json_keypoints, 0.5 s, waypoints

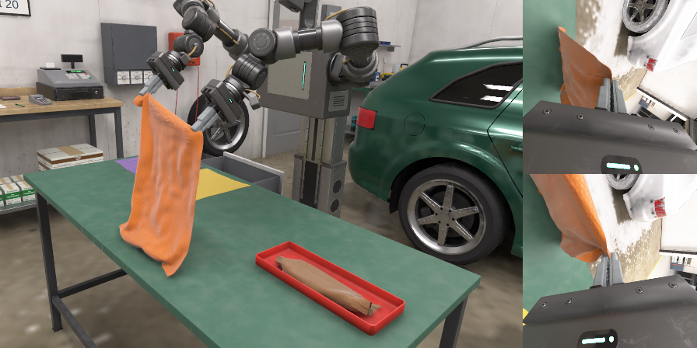R 709 -35 1225, 76 5 -65, 65 0 76, 2. L 717 236 1172, 76 -6 -65, 65 0 76, 3. Base. Camera 1307 1061 1389, -67 -67 -31, -72 69 5
{"right": {"points": [618.1, -40.5, 1302.4, 702.1, -34.7, 1216.2, 716.5, -34.7, 1233.1]}, "left": {"points": [626.3, 243.4, 1249.9, 724.4, 236.5, 1180.2, 709.6, 236.5, 1163.0]}, "base": [0.0, 0.0, 0.000]}

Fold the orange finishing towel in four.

{"right": {"points": [565.2, -41.2, 1260.4, 636.2, -35.6, 1163.3, 651.3, -35.6, 1176.4]}, "left": {"points": [577.6, 244.2, 1209.9, 665.8, 237.2, 1127.8, 646.3, 237.3, 1110.9]}, "base": [0.1, 0.0, 0.000]}
